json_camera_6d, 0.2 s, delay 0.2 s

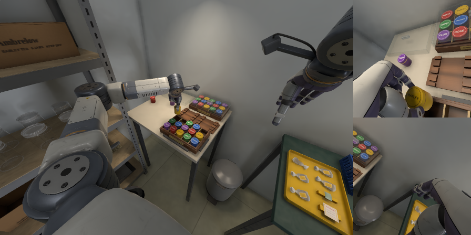R 301 -20 344, 0 76 65, 64 -50 58, 96, tips 15 -12 123, 21 106 124, 4 106 125, -13 107 122, -28 104 102. L 6 -68 733, 0 76 65, 3 65 -76, 23, tips 15 -20 124, 15 -71 126, 7 -45 62, -10 -43 56, -22 -42 51. Base. Camera 543, 0 -76 -65
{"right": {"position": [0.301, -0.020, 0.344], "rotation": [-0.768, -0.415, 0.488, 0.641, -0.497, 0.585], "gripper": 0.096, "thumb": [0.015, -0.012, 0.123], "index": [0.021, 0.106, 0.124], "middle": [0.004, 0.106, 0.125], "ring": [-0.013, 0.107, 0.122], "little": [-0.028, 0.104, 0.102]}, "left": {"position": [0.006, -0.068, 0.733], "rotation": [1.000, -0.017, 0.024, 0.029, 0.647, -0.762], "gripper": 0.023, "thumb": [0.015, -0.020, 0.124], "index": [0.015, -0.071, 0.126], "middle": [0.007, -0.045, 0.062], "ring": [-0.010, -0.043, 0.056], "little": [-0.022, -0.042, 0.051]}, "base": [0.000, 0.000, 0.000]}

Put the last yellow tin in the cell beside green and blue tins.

{"right": {"position": [0.301, -0.020, 0.344], "rotation": [-0.768, -0.416, 0.487, 0.641, -0.498, 0.585], "gripper": 0.096, "thumb": [0.015, -0.012, 0.123], "index": [0.021, 0.106, 0.124], "middle": [0.004, 0.106, 0.125], "ring": [-0.013, 0.107, 0.122], "little": [-0.028, 0.104, 0.102]}, "left": {"position": [0.042, -0.027, 0.702], "rotation": [0.994, -0.068, 0.084, 0.108, 0.642, -0.759], "gripper": 0.007, "thumb": [0.015, -0.032, 0.122], "index": [0.016, -0.060, 0.123], "middle": [0.007, -0.045, 0.062], "ring": [-0.010, -0.043, 0.056], "little": [-0.021, -0.042, 0.051]}, "base": [0.000, 0.000, 0.000]}
